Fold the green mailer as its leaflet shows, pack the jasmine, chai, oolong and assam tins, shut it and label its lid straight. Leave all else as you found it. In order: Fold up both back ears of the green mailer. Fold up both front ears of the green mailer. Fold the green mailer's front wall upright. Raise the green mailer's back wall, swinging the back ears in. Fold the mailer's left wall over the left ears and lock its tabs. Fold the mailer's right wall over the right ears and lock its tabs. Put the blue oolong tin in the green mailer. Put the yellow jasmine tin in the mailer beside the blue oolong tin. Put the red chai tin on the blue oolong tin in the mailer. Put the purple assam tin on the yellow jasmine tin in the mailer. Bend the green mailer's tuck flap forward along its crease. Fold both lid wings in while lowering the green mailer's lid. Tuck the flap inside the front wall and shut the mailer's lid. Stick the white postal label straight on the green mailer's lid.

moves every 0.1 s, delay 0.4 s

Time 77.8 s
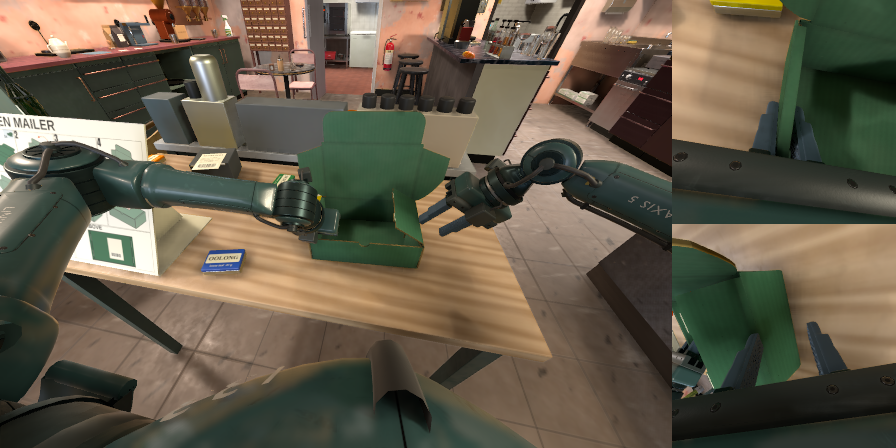C543 R553586343453585524586551490050e623546269 L492596354511581558598499482014e411541319 E511543

R508501503501494507500 L502502500502498501486
R505500502501496505497
R501499502501498505500
R498498501501499505500 L500504500
R498497501500500504500 L500506500
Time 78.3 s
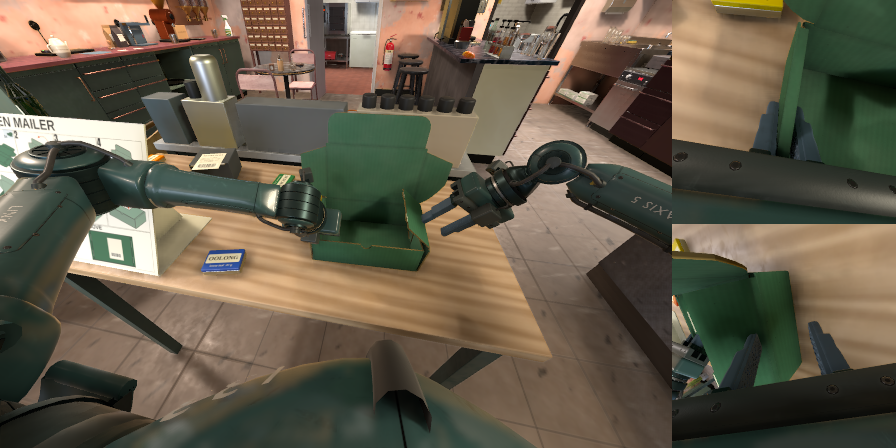C543 R555586343445581520582557495053e624548268 L492596354509580559599500484013e413541319 E511543

R499498501500500502500
R499499501500500501500
hold
hold
R491500500
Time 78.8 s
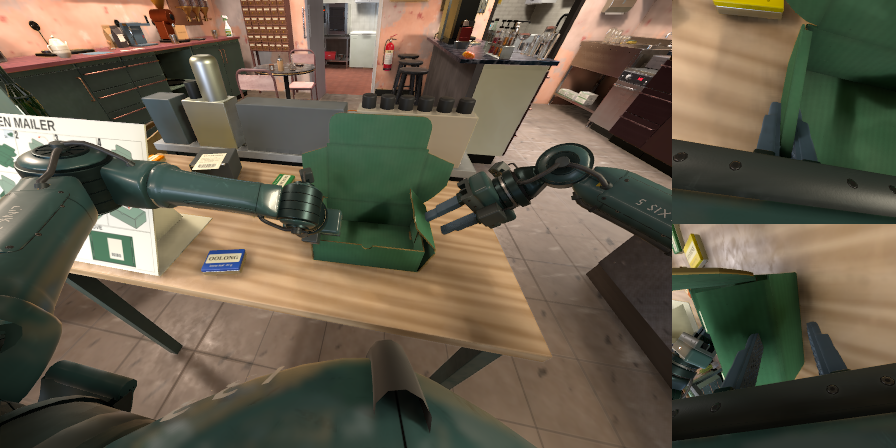C543 R555585344438576520577564499050e624550267 L492596354509580560599500485009e413541320 E511543

R482500501500501498503
R475502502499501496500
R475504504499501494500
R479506504499501491500
R485506504500502487500
R491507502501503484500
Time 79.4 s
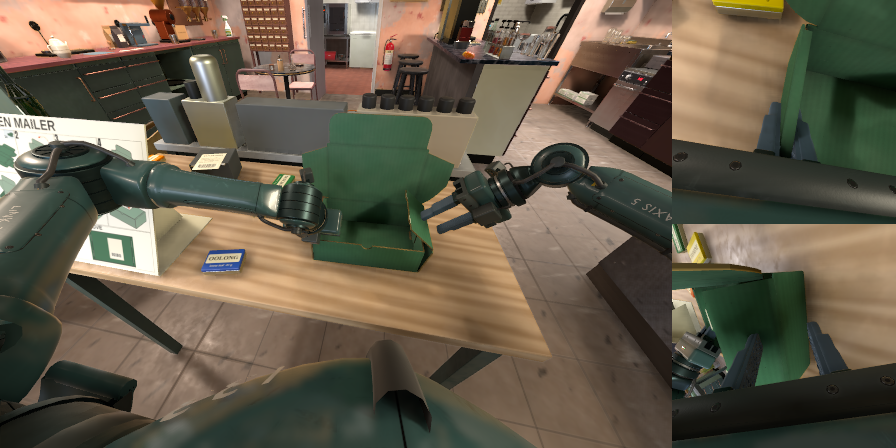C543 R552585344438576520577563498053e623550269 L492596354509580560599500485009e413541320 E511543

R495507501501503482497
R497507500502504482500
R497507500504504483500
R498508500506504484500
R498509500507504484495
